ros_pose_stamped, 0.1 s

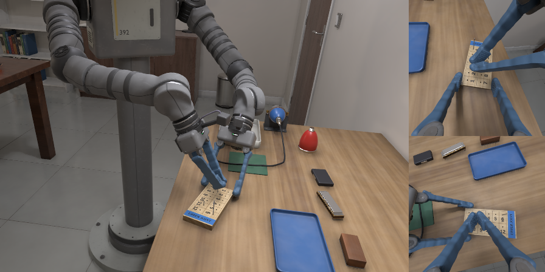R 744 8 857, 33 38 -86, 76 -65 0, 0. L 718 32 823, 41 -53 -74, -79 -61 0, 74. Camera 1280 -342 1303, -78 44 -45, 46 89 6
right_pose: {position: {x: 0.7441, y: 0.0079, z: 0.8569}, orientation: {x: -0.875, y: -0.406, z: -0.239, w: 0.109}}
right_gripper: {position: 0.0000}
left_pose: {position: {x: 0.7183, y: 0.0321, z: 0.8234}, orientation: {x: 0.838, y: -0.411, z: 0.321, w: 0.159}}
left_gripper: {position: 0.0736}

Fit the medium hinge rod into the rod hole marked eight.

right_pose: {position: {x: 0.7276, y: 0.0062, z: 0.8531}, orientation: {x: -0.875, y: -0.407, z: -0.236, w: 0.112}}
left_gripper: {position: 0.0591}
